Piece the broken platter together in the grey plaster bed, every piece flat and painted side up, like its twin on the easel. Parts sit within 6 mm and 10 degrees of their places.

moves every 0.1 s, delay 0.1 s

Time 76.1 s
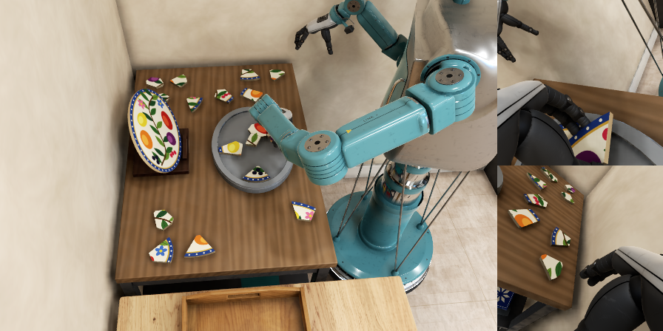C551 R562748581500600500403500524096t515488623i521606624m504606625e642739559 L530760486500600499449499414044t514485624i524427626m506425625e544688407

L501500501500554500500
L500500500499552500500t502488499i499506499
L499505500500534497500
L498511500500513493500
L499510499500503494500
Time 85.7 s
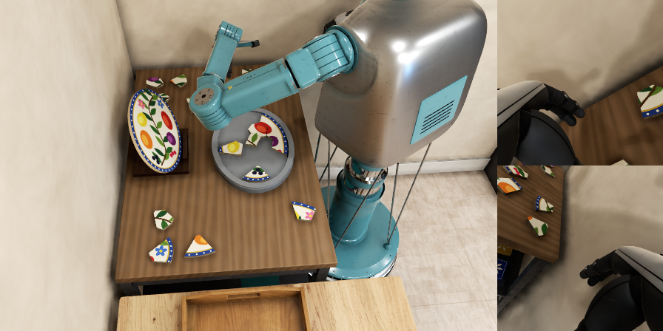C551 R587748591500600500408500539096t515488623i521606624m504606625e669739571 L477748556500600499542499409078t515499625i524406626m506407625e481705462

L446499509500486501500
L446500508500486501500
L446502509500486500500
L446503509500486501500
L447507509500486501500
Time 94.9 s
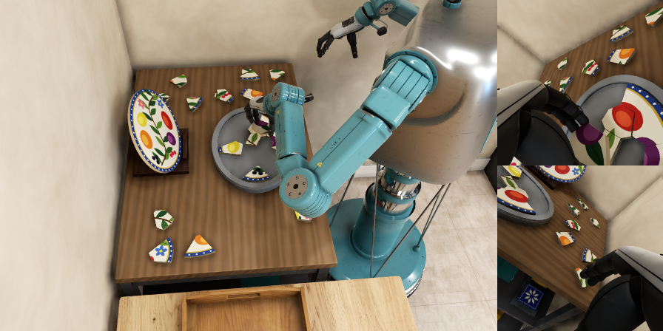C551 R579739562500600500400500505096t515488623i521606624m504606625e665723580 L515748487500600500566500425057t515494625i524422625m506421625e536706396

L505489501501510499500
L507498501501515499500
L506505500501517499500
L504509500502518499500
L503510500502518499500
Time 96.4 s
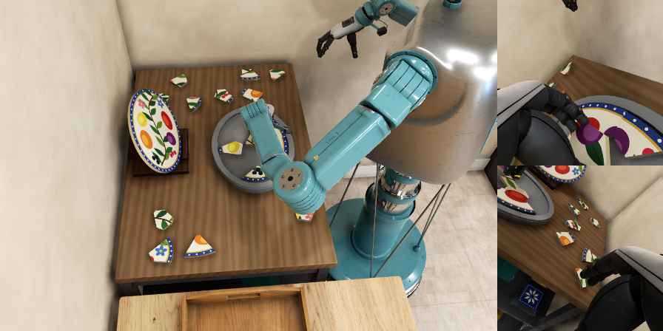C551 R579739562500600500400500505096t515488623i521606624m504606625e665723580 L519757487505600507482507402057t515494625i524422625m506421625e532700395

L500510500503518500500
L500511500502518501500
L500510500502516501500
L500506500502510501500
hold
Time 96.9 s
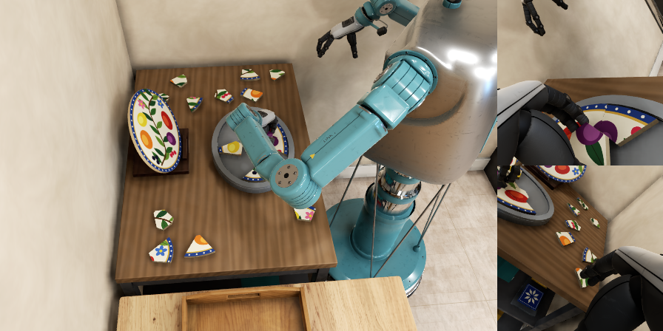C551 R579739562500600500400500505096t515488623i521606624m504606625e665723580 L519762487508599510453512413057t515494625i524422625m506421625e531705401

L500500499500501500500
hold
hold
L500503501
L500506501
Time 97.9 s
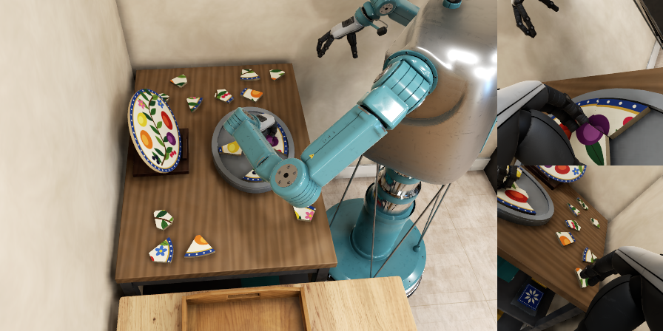C551 R579739562500600500400500505096t515488623i521606624m504606625e665723580 L518766487508599510451512414057t515494625i524422625m506421625e532706402

hold
Lt500492500i500504500m500503500
L500501500t500497500i500501500m500501500
Lt500501500i500499500m500499500
L500501500i500499500m500499500
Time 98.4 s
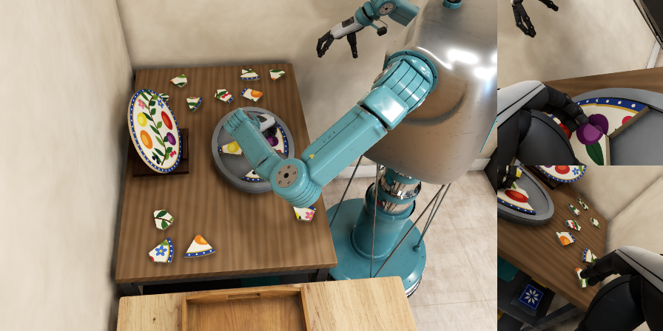C551 R579739562500600500400500505096t515488623i521606624m504606625e665723580 L519767487507599510451512414059t515495625i524421625m506420625e532706402

L500499500t500502500i500498500m500498500
L499488498499498500500t500502500i500498500m500498500
L495478494499495500500t500506500i500493500m500493500
L485482481499489500500t500507500i500487500m500489500
L475492467498484499500t500504500
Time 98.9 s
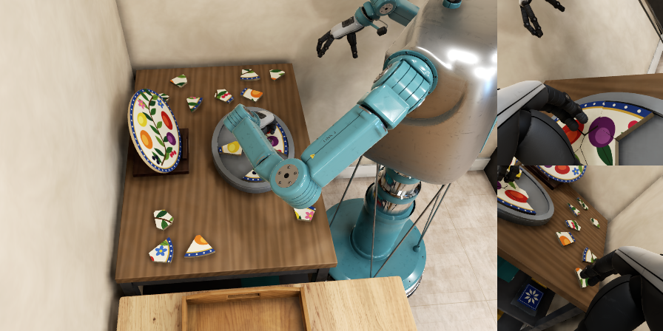C551 R579739562500600500400500505096t515488623i521606624m504606625e665723580 L517761485507599509456511411069t515499625i524416625m507414625e531704400

L470498460498482499500t500500499
L469499459498481499500t500498500m500498500
L469500459497481499500
L469500459497481500500e505473480
L469500459498480500500
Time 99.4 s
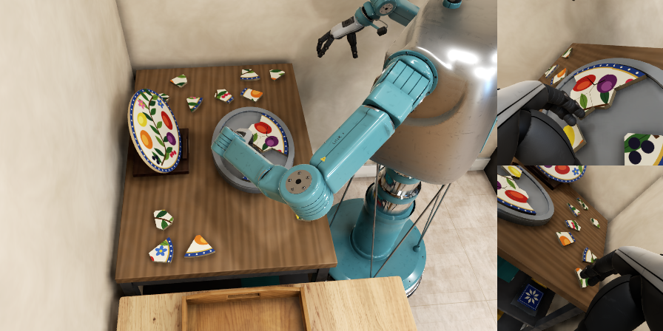C551 R579739562500600500400500505096t515488623i521606624m504606625e666723580 L499760461505600507492507401078t515500625i524407625m507407625e535689384

L470500459498480500500
L470500460498481500500
L469500460498481500500
L469501459498481500500
L470501459498481500500
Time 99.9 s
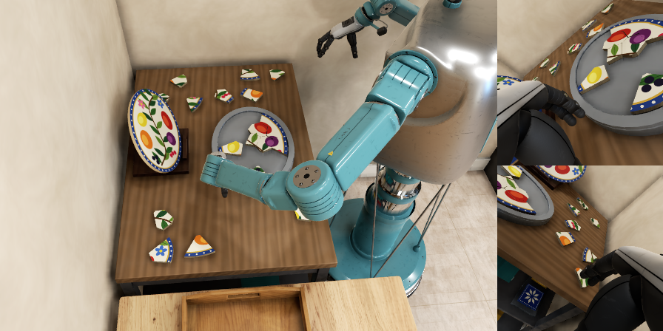C551 R579739562500600500400500505096t515488623i521606624m504606625e666723580 L483760439504600505529504404078t515500625i524407625m507407625e537679378

L470500459498481500500
L469500460498481501500
L469500459497481501500
L470500459498481500500
L470500460498480501500
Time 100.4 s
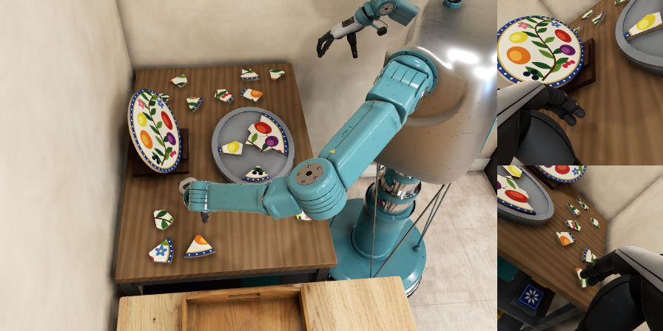C551 R579739562500600500400500505096t515488623i521606624m504606625e666723580 L466760416502600503560501420078t515500625i524407625m507407625e538678377

L470500460498480501500
L469501460498481501500
L470504461498481501500
L476514468498483501500
L483520477499485501500
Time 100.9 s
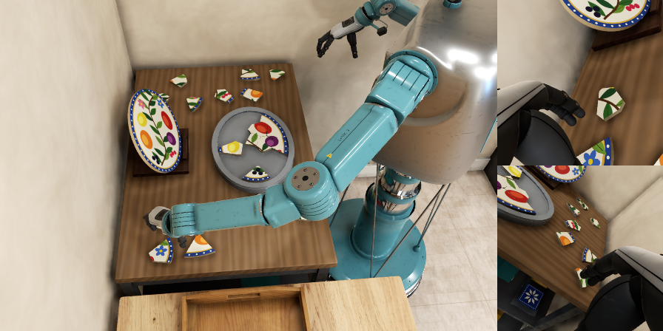C551 R579739562500600500400500505096t515488623i521606624m504606625e666723580 L451762396501600501584500446078t515500625i524407625m507407625e535686382

L490515488499491501500
hold
hold
hold
hold
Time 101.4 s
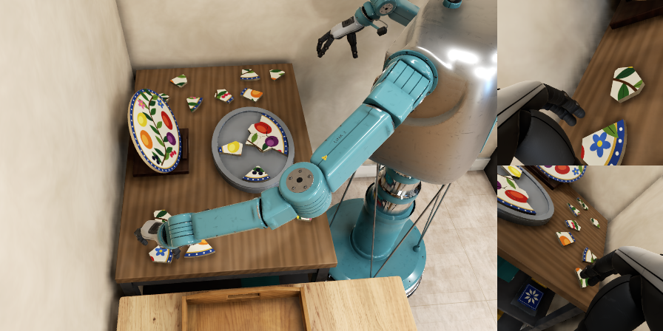C551 R579739562500600500400500505096t515488623i521606624m504606625e666723580 L449766392500600500588500453078t515500625i524407625m507407625e534690385

hold
L500501501
hold
L500500501
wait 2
L500510500t500499500i500503500m500503500
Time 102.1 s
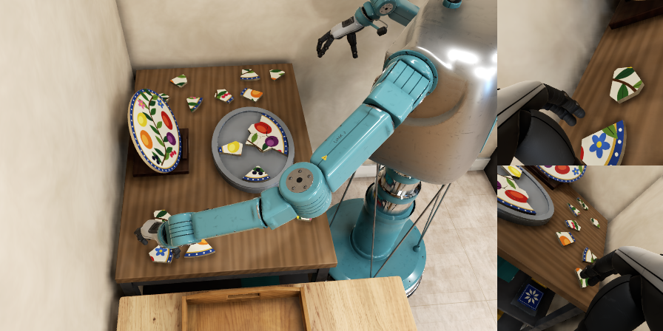C551 R579739562500600500400500505096t515488623i521606624m504606625e666723580 L449766393500600500588500453078t515500625i524407625m507407625e534690385

L500520500t500496500i500505500m500505500
L500520500i500505500m500505500
L500513500t500496500i500505500m500505500
L500506500t500497500i500505500m500505500
Lt500497500i500505500m500505500
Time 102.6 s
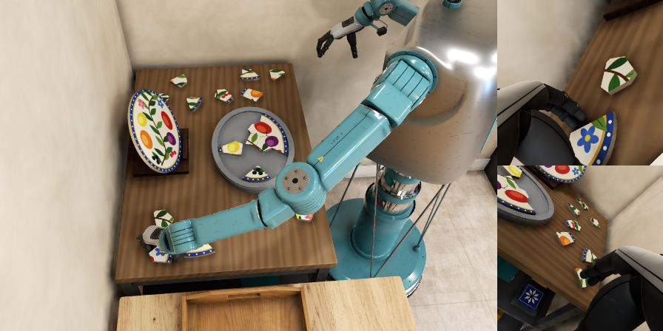C551 R579739562500600500400500505096t515488623i521606624m504606625e666723580 L449773393500600500588500453068t515496625i524413625m507413625e532696391

Lt500497500i500505500m500505500
Lt500496500i500505500m500505500
Li500505500m500505500
Lt500496500i500505500m500505500
Lt500501500i500505500m500500499
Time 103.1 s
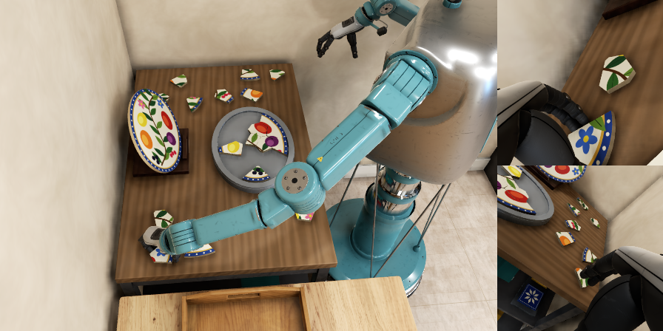C551 R579739562500600500400500505096t515488623i521606624m504606625e666723580 L449774393500600500588500453056t516492625i524421625m506420625e532696391

Li500505500m500499500
Li500505500
Lt500499500i500501500
Lt500494500i499501500m500503500
Lt500490499i499502499m500505499
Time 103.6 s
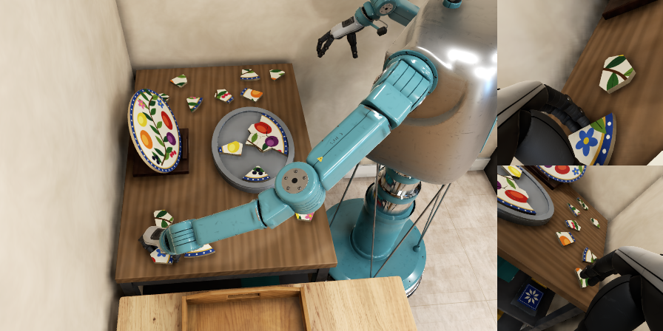C551 R579739562500600500400500505096t515488623i521606624m504606625e666723580 L449774393500600500588500453055t516493625i524426626m507419625e532696391

Lt500489499i499504499m500505499
Li500505499
Lt500489500i500508499m500507499
hold
hold
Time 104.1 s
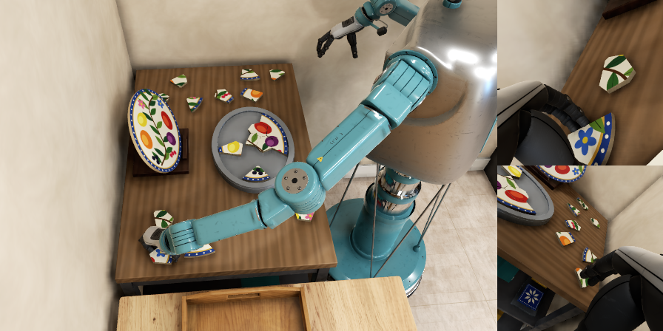C551 R579739562500600500400500505096t515488623i521606624m504606625e666723580 L449774393500600500588500453051t515490624i524427625m507422625e532696391

L500487500500499500500e502486488
L500474503500497499500
L506472512500493499500
L512476524500490499500
L516481530501489499500
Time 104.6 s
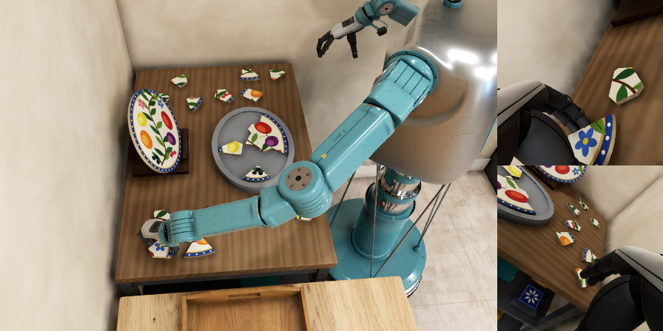C551 R579739562500600500400500505096t515488623i521606624m504606625e666723579 L450764396501600499591499460051t515491625i524428625m507422625e535682381

L516489532502489499500
L517495534502489499500t501487499i499505499
L517498536501489499500
L519499541501487499500
L522500546501486499500
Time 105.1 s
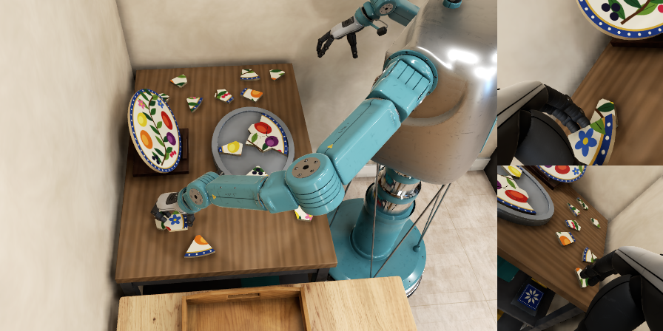C551 R579739562500600500400500505096t515488623i521606624m504606625e666723580 L459760414502600500598498479051t515491625i524427625m507422625e536674378

L523499549501485500500
L523499549501484500500
L523499550500483499500
L524499550500484499500
L524499550500484499500
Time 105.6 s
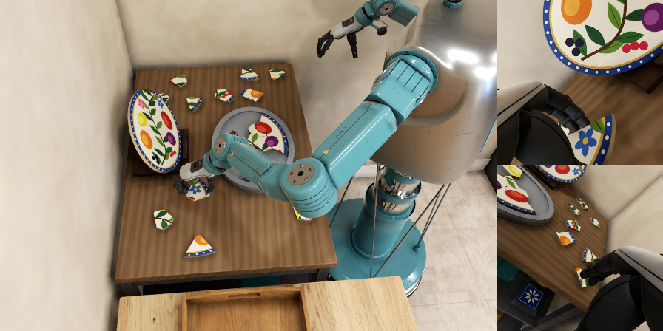C551 R579739562500600500400500505096t515488623i521606624m504606625e666723580 L472760441503600502600497508051t515490625i524427625m507422625e533688385

L524500549500484499500e490538536
L524500550500484498500e490536543
L524500550500485498500e493535548
L525500550500485499500e495532553
L525501549499484499500e497527557
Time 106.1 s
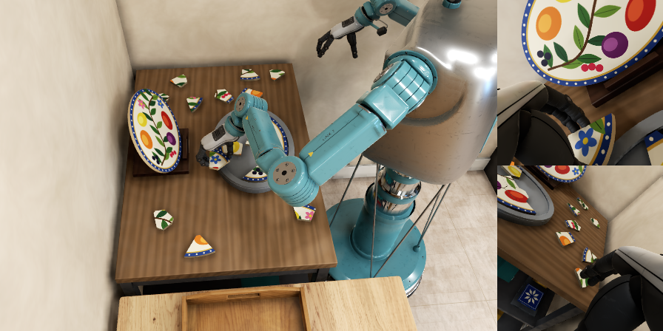C551 R579739562500600500400500505096t515488623i521606624m504606625e665723580 L484759468504600504593495536051t515490625i524427625m507422625e529708409

L524500549499484498500
L524500550500485498500
L525501550500485499500e503509560
L526501551500485499500e489486558
L525500550499485498500e483471558
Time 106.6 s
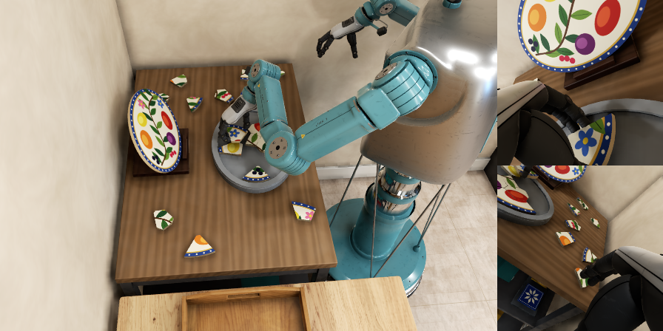C551 R579739562500600500400500505096t515488623i521606624m504606625e665723580 L498760496505600505579493562051t515490625i524427625m507422625e528713441

L522501546499484498500e492473557
L519506540500486499500e507487550
L515510530500489499500e513495538
L509508516500494499500e508498520
hold
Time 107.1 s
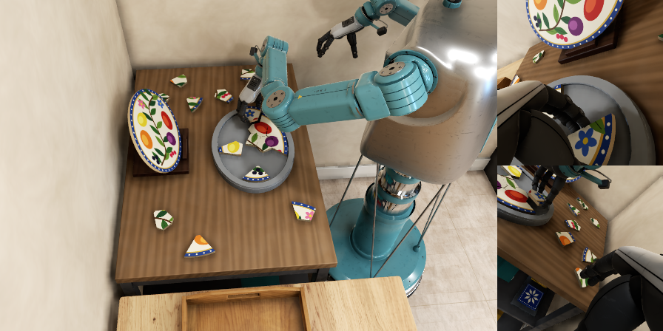C551 R579739562500600500400500505096t515488623i521606624m504606625e665723580 L508763517506600504561493579051t515490625i524427625m507422625e529705464

L500500500501500500500
Lt502488499m499506499
L500501500
L499504499500500499500
L499507499e499498501
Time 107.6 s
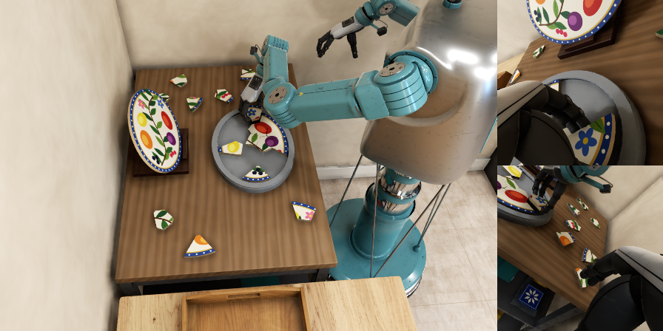C551 R579739562500600500400500505096t515488623i521606624m504606625e665723580 L508763517506600505561492579051t517491625i524427625m506422625e529706464

L500508499e498497501
L500508500e499498501
hold
Lt499488499
L500500500
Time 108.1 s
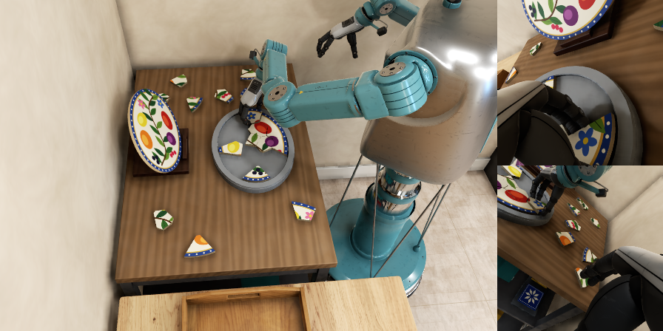C551 R579739562500600500400500505096t515488623i521606624m504606625e665723580 L508767517507600505561492579051t517491625i524427625m506422625e528705464

hold
Lt500492500i500504500m500504499
L500501500t500498500i500501500m500501500
Lt500501500i500499500m500499500
L500501500t501501500m500499500
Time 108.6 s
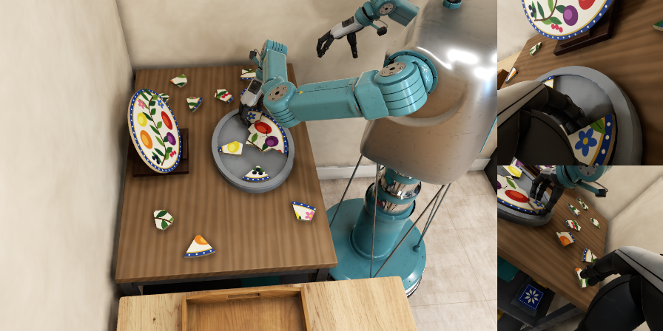C551 R579739562500600500400500505096t515488623i521606624m504606625e665723580 L508767517507600505561492579052t516492625i524427626m506422626e529705464

L500498499t501502500i500498500m500498500
L499487498t500503500i500494500m500495500e493492498
L495478493499498500500t499507500i500485500m500490500e487485494
L484481478499495500500t499512500i500481500m500486500e484487482
L474490463499493500500t499509500m500489500e484493470
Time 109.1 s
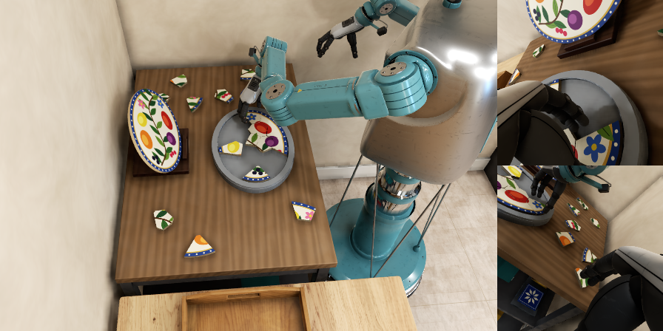C551 R579739562500600500400500505096t515488623i521606624m504606625e666723580 L506761515506600505559493580067t516497625i524416626m506414626e524701460

L470497455499492500500t500503500e485496464
L471500453499492500500t500498500
L472500453499492501500
L473500452499492501500
L475500451499492500500
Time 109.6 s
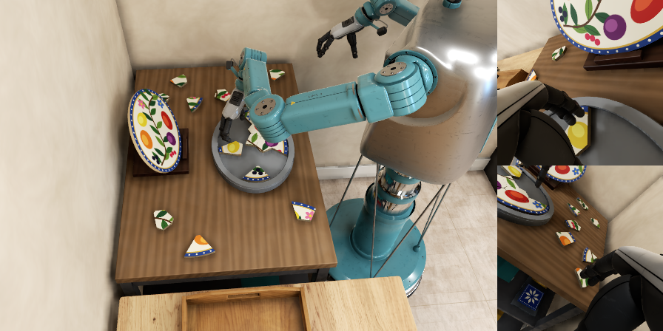C551 R579739562500600500400500505096t515488623i521606624m504606625e666723580 L492760493505600504548494588082t515502625i524405625m506405626e519699444

L477500450498492500500e495492464
L479500449498492501500e497490464
L481500449499492501500e500491464
L483500448499491501500e502492465
L485500447499491501500e503492466
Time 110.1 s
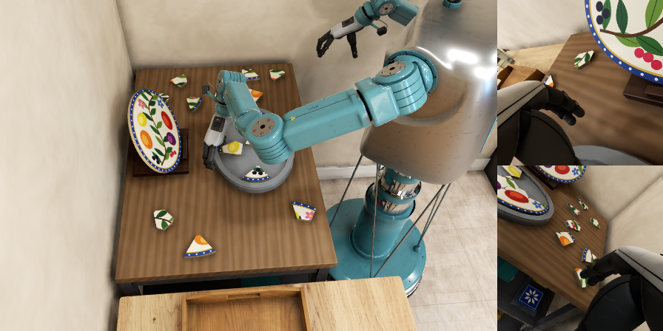C551 R579739562500600500400500505096t515488623i521606624m504606625e666723580 L479760462504600503532496595081t515501625i524405625m506405626e518695420

L486500447499492501500e505490466
L488500447499492500500
L490500446499492501500
L492500446499492501500
L494500445499492501500
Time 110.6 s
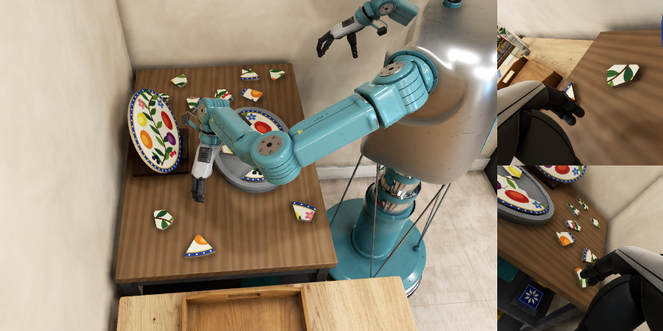C551 R579739562500600500400500505096t515488623i521606624m504606625e666723580 L473760433502600501517498598081t515501625i524405625m506405626e521689403

L496500445499492501500
L498501445499492501500
L499505449500492501500
L500514459500493501500
L501519471499494500500
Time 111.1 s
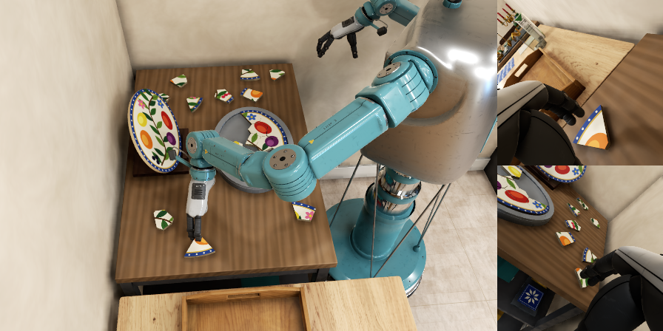C551 R579739562500600500400500505096t515488623i521606624m504606625e666723580 L472762404500600501502499600081t515501625i524405625m506405626e527684391

L501513485
hold
hold
L500502501t500501500
L499511501t500496500i500505500m500504500
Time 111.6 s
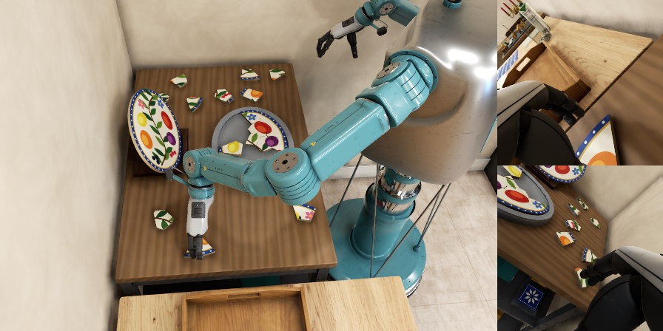C551 R579739562500600500400500505096t515488623i521606624m504606625e666723580 L472766399500600500499500600081t515501625i524405625m506405626e527686391

L500519500t500496500
L500518500i500505500m500504500
L500513500t500497500i500505500m500505500
Lt500497500i500505500m500505500
L500502500t499497500i500505500m500505500
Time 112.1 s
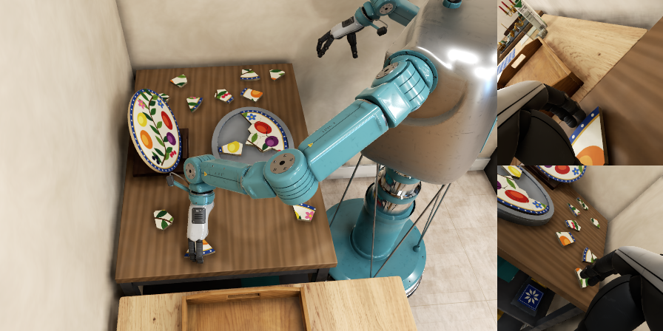C551 R579739562500600500400500505096t515488623i521606624m504606625e666723580 L472774399500600500499500600070t516497625i524413625m506411626e527690394

Lt499497500i500505500m500505500
Lt500497500i500505500m500505500
Lt500497500i500505500m500505500
Lt500502500i500499500m500505500
Lm500505500
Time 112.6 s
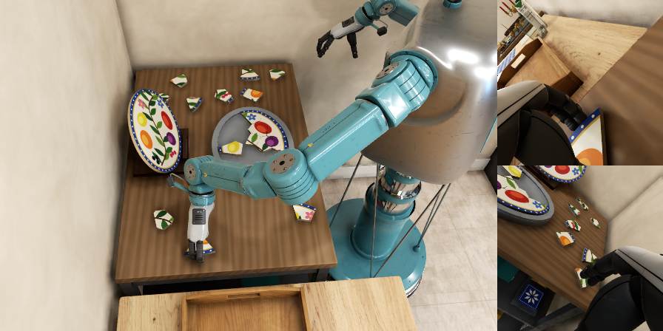C551 R579739562500600500400500505096t515488623i521606624m504606625e666723580 L472774399500600500499500600062t515494625i524418626m506416625e527690394

Lm500505500
Lm500505500
Lt500501500m500505500
Lm500505500
Lt500498500i500502500m500501500
